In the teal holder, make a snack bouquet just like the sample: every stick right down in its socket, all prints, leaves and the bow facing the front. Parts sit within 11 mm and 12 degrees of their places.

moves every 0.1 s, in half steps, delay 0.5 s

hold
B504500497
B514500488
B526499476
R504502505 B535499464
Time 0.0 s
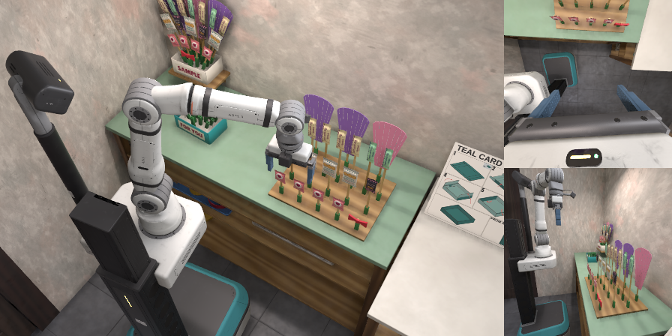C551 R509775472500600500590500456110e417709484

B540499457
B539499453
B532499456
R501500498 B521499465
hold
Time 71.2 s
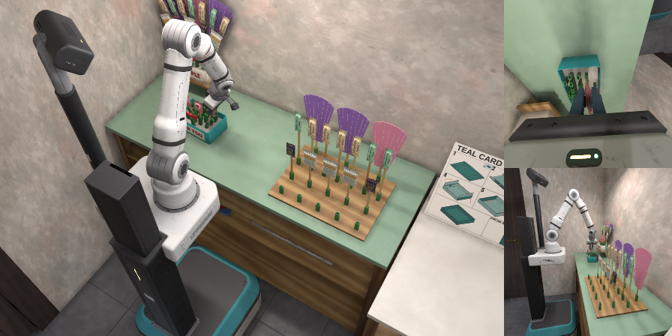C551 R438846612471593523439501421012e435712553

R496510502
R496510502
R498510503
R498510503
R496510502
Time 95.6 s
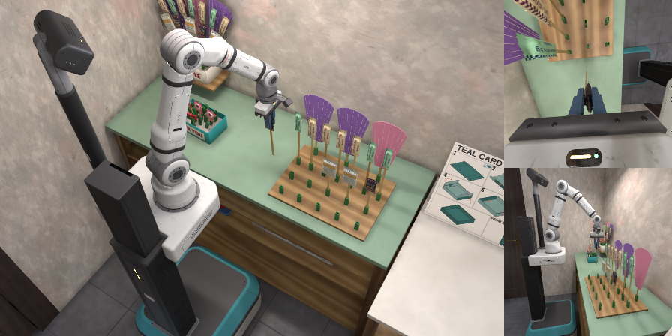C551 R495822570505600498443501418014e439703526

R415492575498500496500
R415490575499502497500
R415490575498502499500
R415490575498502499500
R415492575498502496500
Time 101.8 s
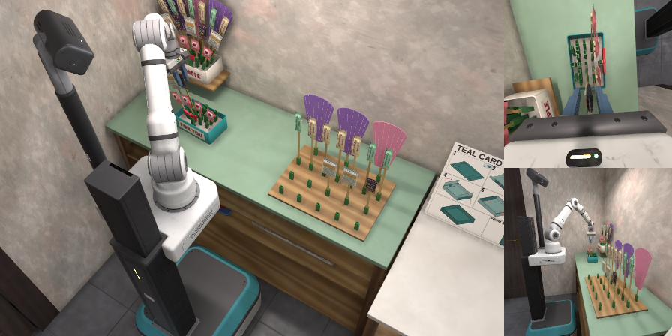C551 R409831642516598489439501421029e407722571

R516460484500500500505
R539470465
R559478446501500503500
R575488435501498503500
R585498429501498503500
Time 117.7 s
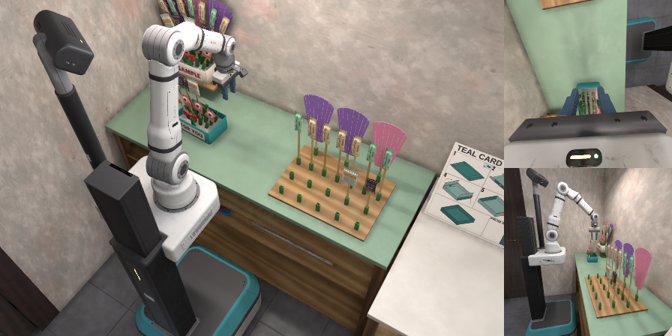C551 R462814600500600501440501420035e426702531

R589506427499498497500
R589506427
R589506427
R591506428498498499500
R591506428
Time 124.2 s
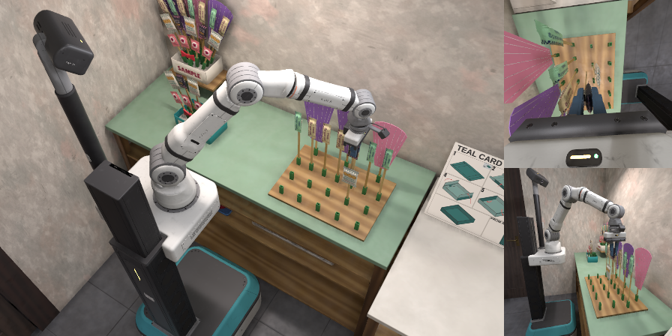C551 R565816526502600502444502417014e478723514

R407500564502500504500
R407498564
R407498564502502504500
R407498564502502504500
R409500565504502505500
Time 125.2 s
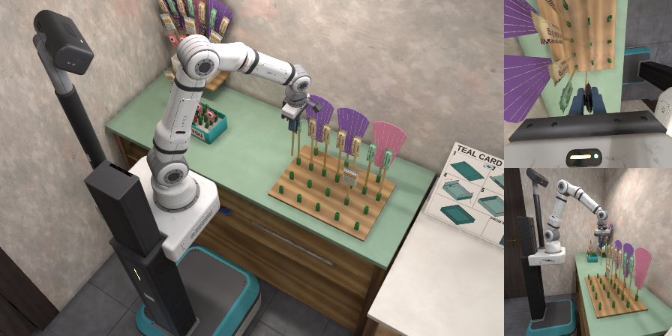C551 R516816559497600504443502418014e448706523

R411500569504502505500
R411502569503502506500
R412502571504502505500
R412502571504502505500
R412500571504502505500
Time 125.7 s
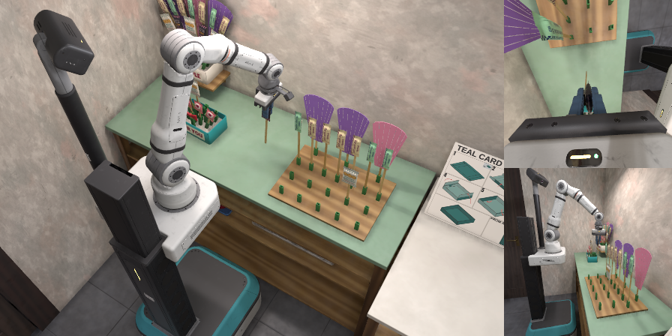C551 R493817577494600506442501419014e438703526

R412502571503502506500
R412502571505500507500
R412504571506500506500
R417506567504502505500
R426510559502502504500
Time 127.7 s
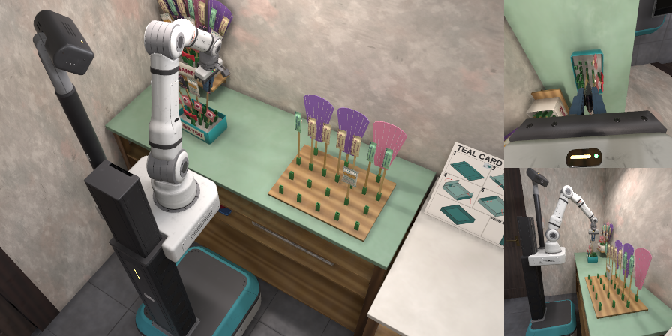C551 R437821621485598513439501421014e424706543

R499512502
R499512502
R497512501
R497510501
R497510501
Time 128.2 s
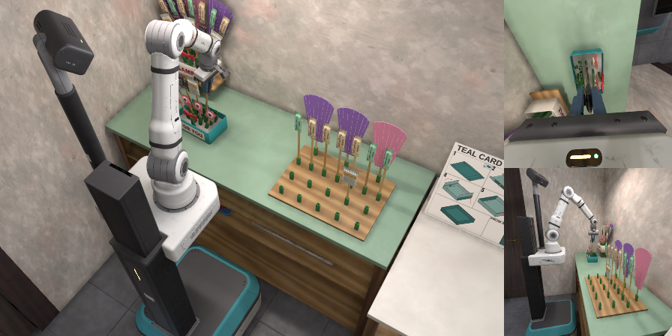C551 R436824622485598513439501421014e424706545

R499510502
R499512502
R499512502
R497512501
R497510501
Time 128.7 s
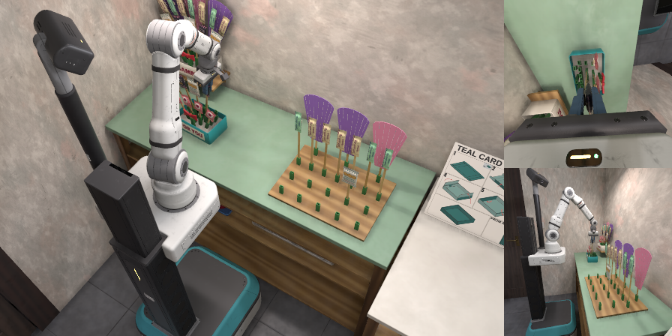C551 R435827622485598513439501421014e425707547

R499510502
R499510502
R499510502
R497508501
R499508502
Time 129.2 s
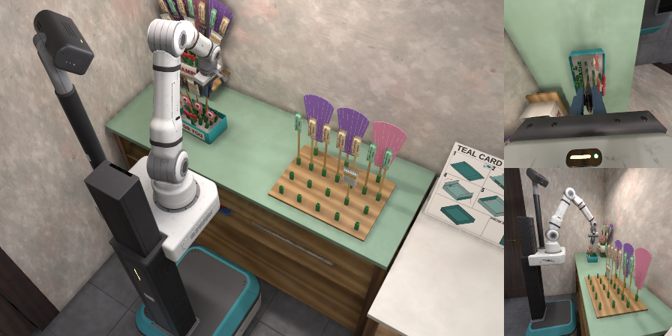C551 R435830622485598513439501421014e425708549

R500506500
R500500500
hold
hold
hold
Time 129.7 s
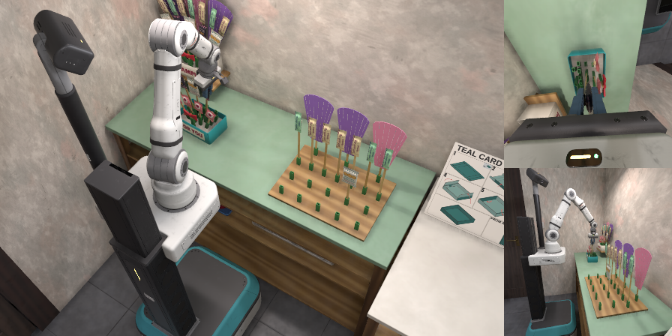C551 R434832623485598513439501421014e425709551

hold
hold
R500500500500500500515
hold
hold
hold
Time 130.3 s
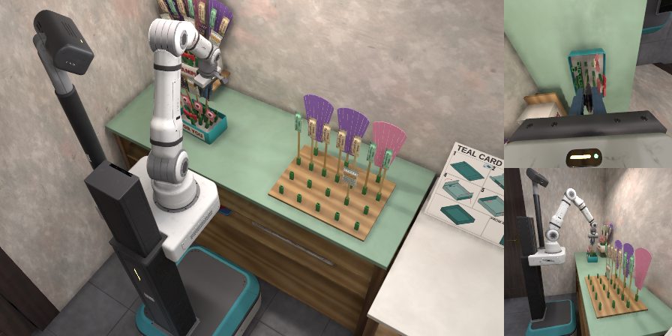C551 R434832623485598513439501421014e425710551

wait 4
R502484497
R505468496
R508452493
R509446492
R515452486
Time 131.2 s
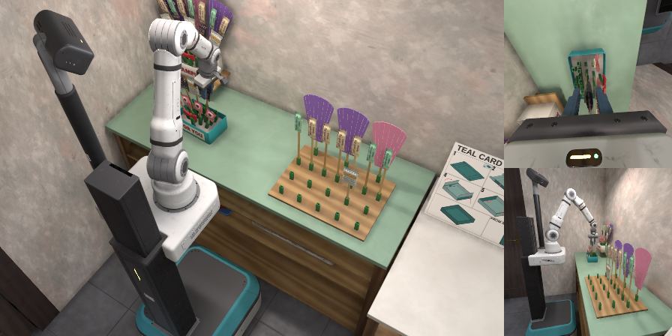C551 R434832623485598513439501421029e426710551

R524462479500500500505
R542474464498500499500
R560482449
R574490437498498496500
R581496429498498496500
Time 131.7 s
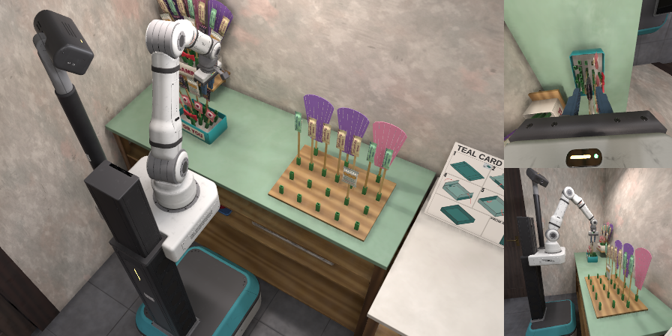C551 R436824622485598513439501421029e424707545

R584502427498498496500
R586504428498500496500
R586506428496500495500
R584506427496498495500
R584506427
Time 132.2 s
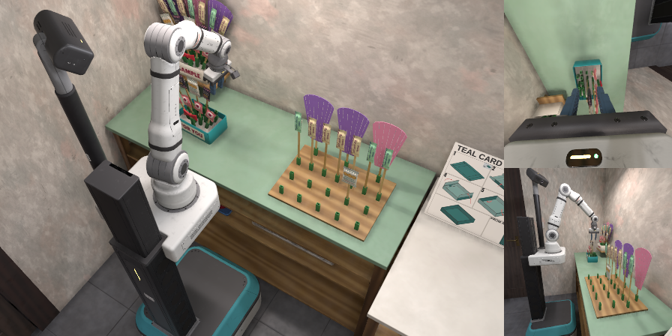C551 R448817611486598512439501421034e426703536

R586506428498498496500
R586508428496498495500
R586508428
R586506428496500495500
R587506426496500495500
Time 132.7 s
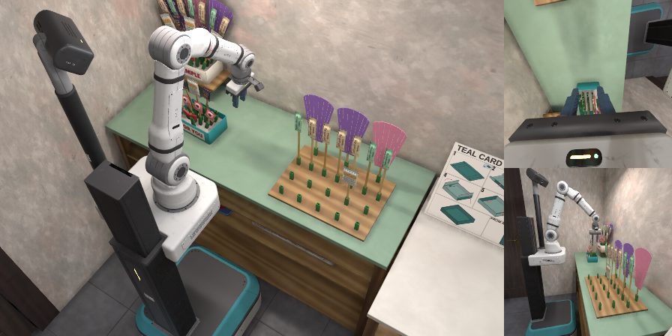C551 R470818592489599510440501420034e431702529

R586506428496498495500
R588506429496498495500
R588508429
R590508430498498496500
R590506432496498495500
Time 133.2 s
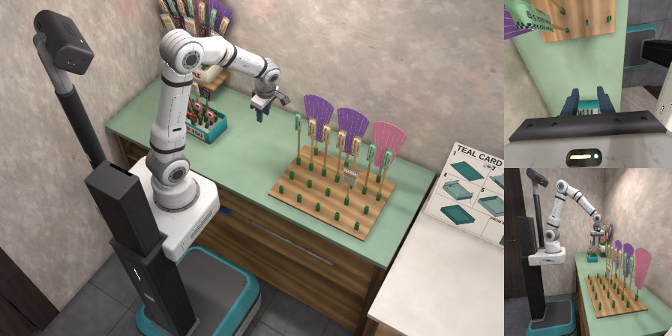C551 R493820573491599508441501419034e439703525

R592506433
R591506435496500495500
R592508433496498495500
R589506434
R589506434498498496500
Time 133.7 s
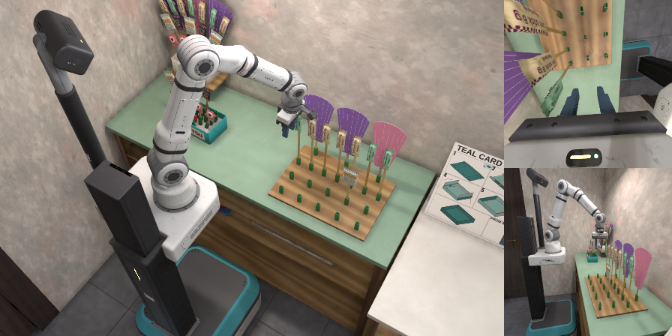C551 R515821555494600506442501419034e451707522

R591508435497498494500
R590510437
R587510442498500496500
R579512449498500496500
R559512463
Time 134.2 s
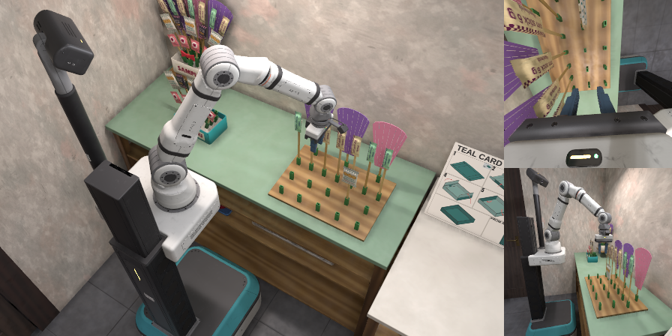C551 R539823537496600503443500418034e465713518

R537508476499498497500
R519504488
R506502497
hold
hold
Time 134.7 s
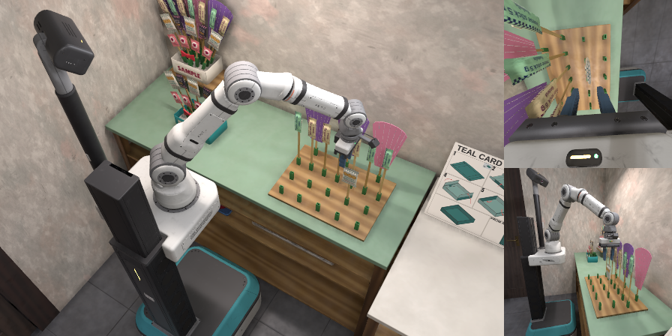C551 R562825522499600501444500417034e480724513

R500508500
R500518500
R500532500
R500542500
R500548500
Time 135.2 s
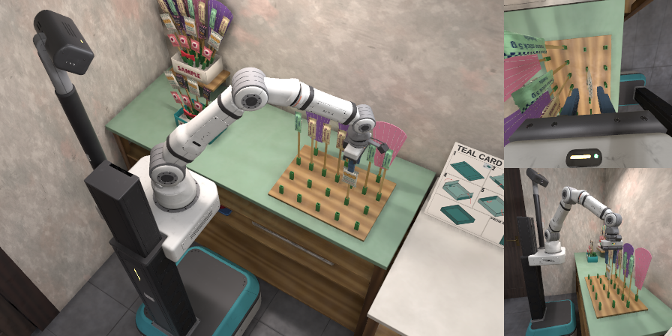C551 R567827518500600501445501417034e483727511

R499546502
R500536500
R500526500
R500514500
hold
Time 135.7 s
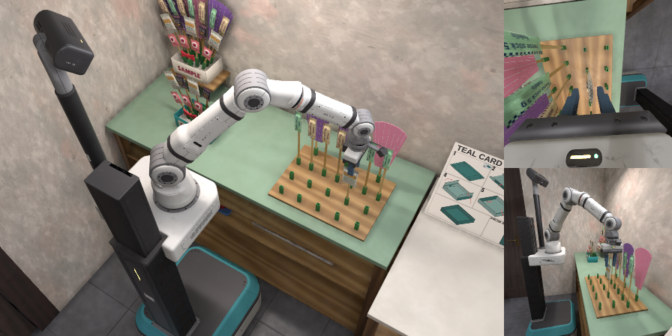C551 R567833518501600501445501417034e485729511

hold
R500498500500500500475
hold
hold
R500500500
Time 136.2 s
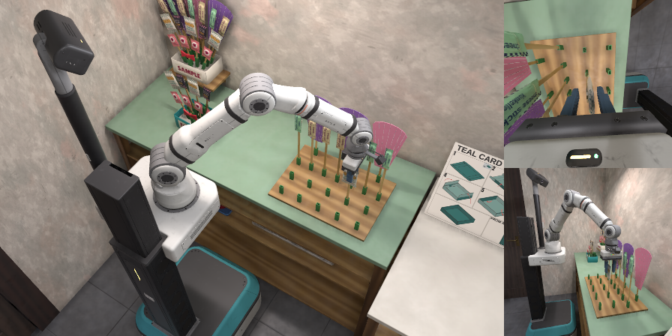C551 R567841518500600501444501417034e488733512

hold
hold
hold
R500500500500500500496
hold
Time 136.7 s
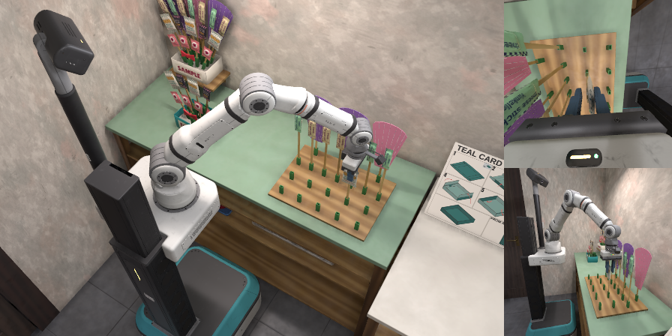C551 R567841519500600501444501417018e488733512

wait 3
R500484500
R500468500
R498452499
R498448499
R494452503
R486460513
R465468528502500504500
R444474544503502506500
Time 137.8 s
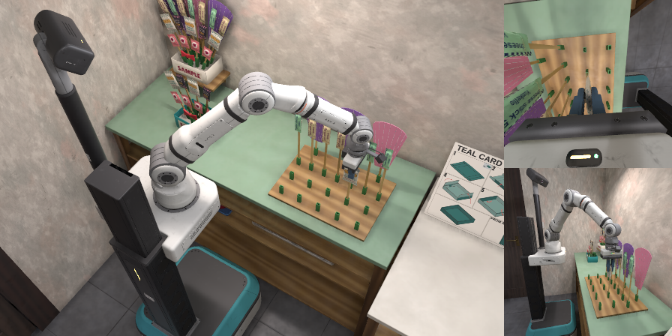C551 R567838519500600501444501417012e487731512

R423482557505502507500
R411488569505502507500
R408494571505502507500
R407496573507502508500
R407498573507502508500
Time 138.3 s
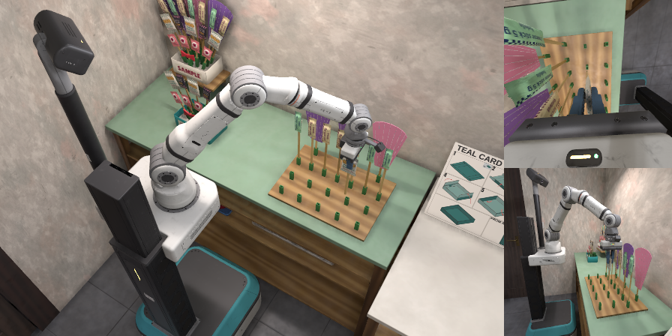C551 R564827521500600501444501417012e481725512

R407498573507502508500
R405498572507502508500
R407498573507500508500
R407498573507500508500
R408498574506502510500
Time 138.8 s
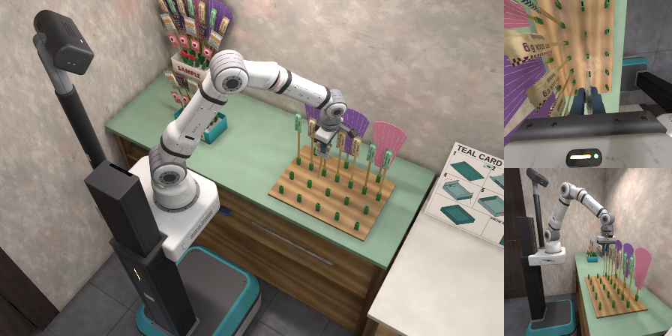C551 R542824538494600505443501418012e468716518

R408498574506502510500
R408498574507502508500
R408498574507502508500
R410496575507502508500
R410498575507502508500
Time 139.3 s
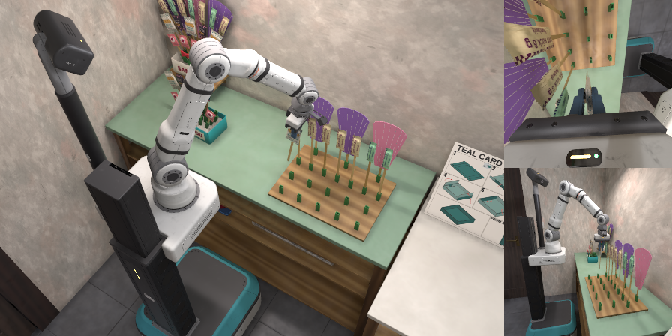C551 R517824557487599511442501419012e456709523

R409498577508502509500
R407498576508502509500
R409498577507502508500
R409498577507502508500
R412500576508502507500
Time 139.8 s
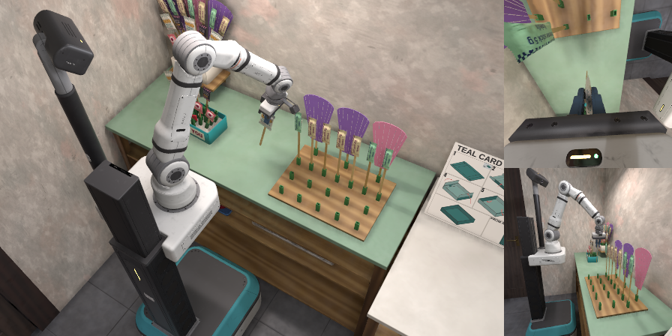C551 R493823576480597515440501420012e446706528

R416504569508502507500
R424508562505500507500
R442510547
R462510533502500504500
R481506517
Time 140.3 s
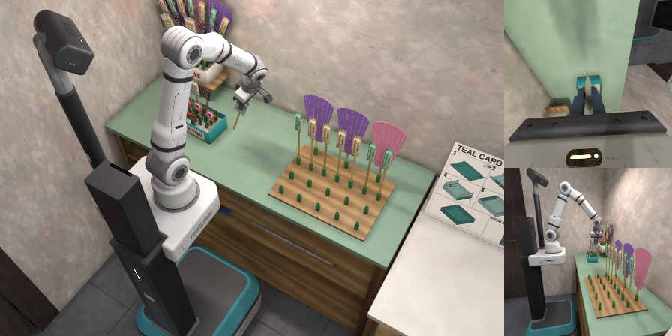C551 R469823596474594521439500421012e438705533

hold
hold
hold
R500500500
R499504502
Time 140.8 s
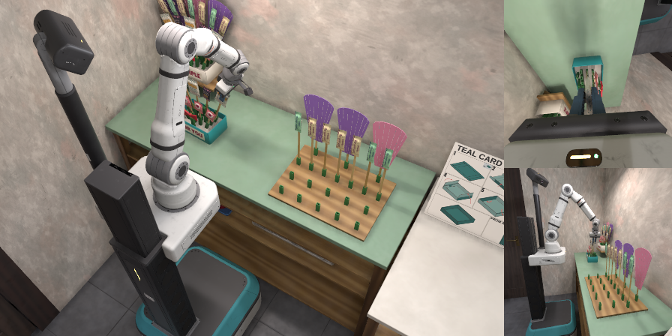C551 R451825610470592524439500421012e434706539

R499506502
R499506502
R498508503
R496510502
R496510502
R496510502
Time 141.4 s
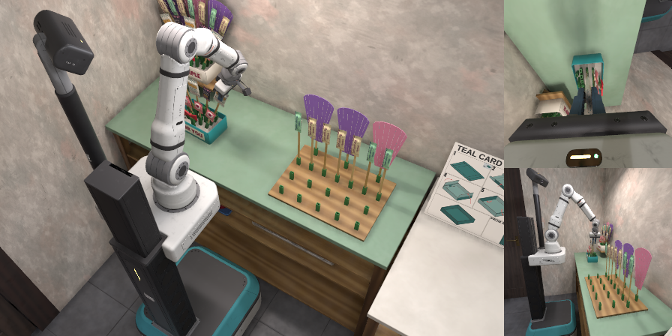C551 R451826611469592524439500421012e434706540

R496510502
R496510502
R496510502
R496510502
R496510502
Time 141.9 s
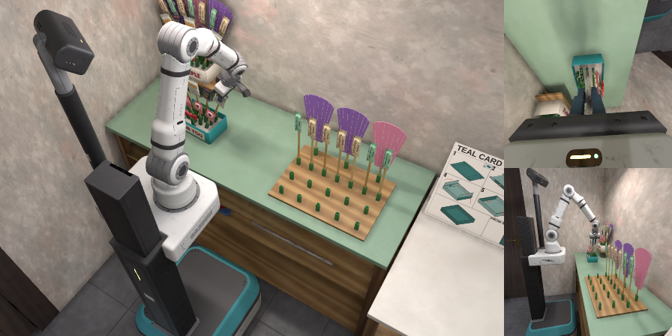C551 R450828611469592524439501421012e434707542

R498510503
R496510502
R496512502
R496512502
R498510503
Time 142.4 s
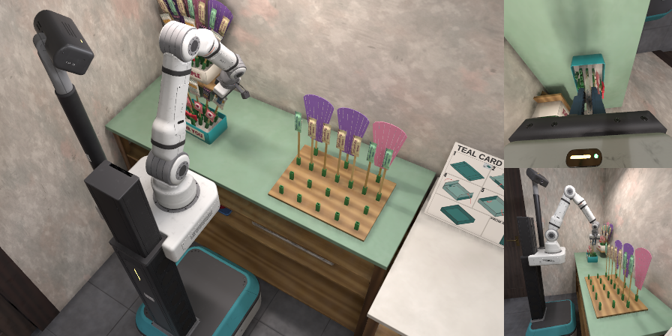C551 R449831612469592524439500421012e435708544

R496510502
R496510502
R496510502
R496508502
R496506502
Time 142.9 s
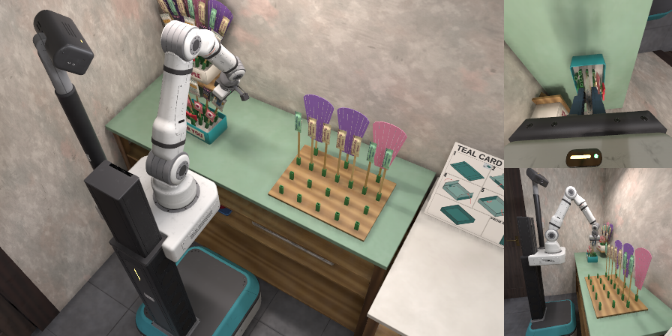C551 R448834613469592524439500421012e436709546

R499506502
R499506502
R500500500
hold
hold
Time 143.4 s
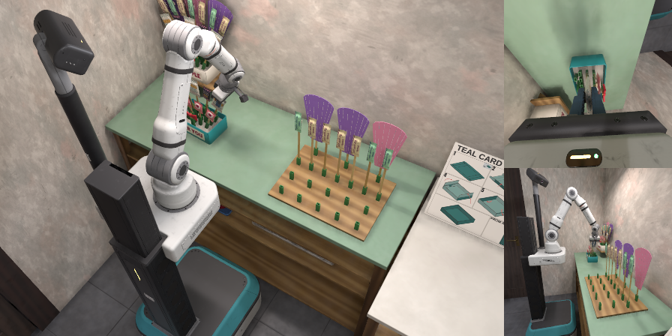C551 R447837614469592524439500421012e436710548

hold
hold
hold
R500500500500500500515
hold
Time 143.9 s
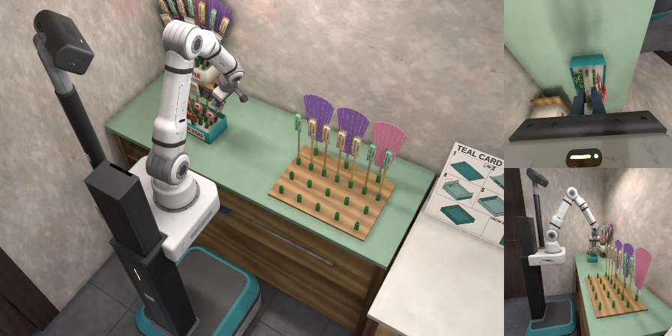C551 R447837614469592524439501421012e436710548

hold
hold
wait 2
R505486496
R509470492
R514454487
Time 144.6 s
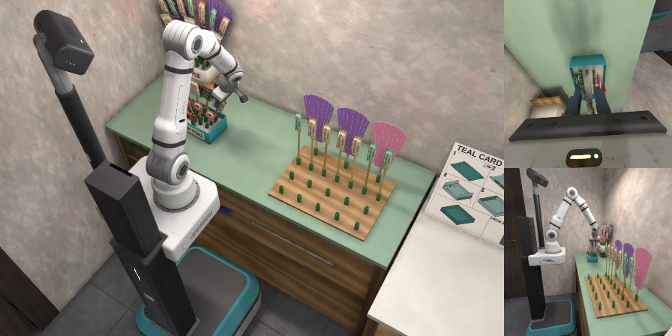C551 R447837614469592524439500421027e437710548

R518448485
R527446481499500497500
R540450475498500496511
R561456464496498495500
R580462454492498493500
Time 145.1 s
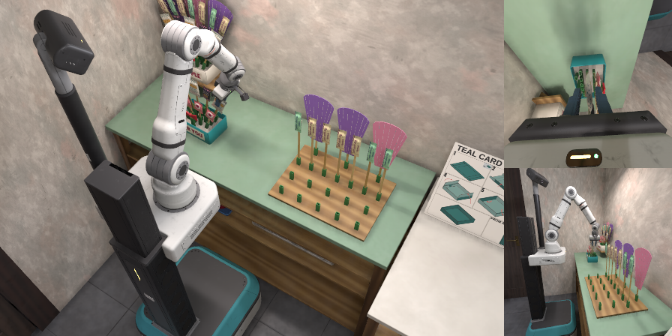C551 R448833613469592524439501421027e436709546

R593466448492498491500
R594470446493498489500
R597474445491496488500
R598476446491496488500
R598478446491498488500
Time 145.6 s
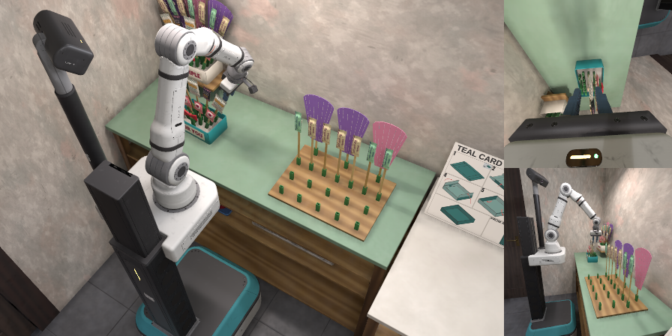C551 R460820606472593523439501421031e434705536

R597478445491498488500
R598476444491498488500
R599478445491498488500
R599478445491498488500
R598480446493496489500
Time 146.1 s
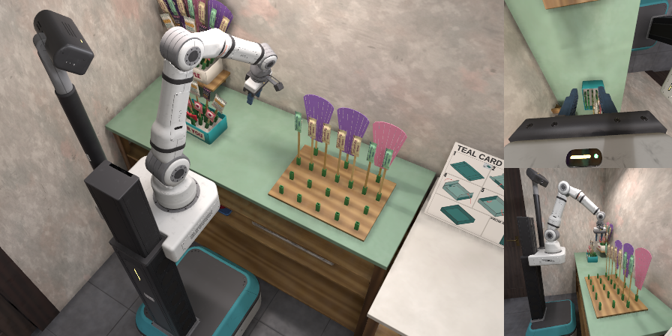C551 R485812592481597516441501419038e438704530

R598484444492496491500
R598490444491498488500
R592498445491498488500
R581504452493498489500
R562508465
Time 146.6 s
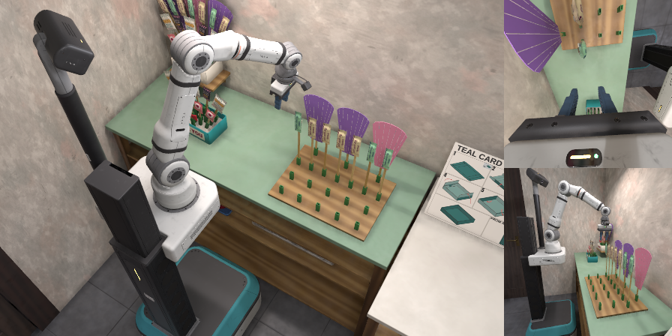C551 R510806577491599508442501418038e445706527

R542508480498500496500
R519504490498500496500
hold
R498500499
hold
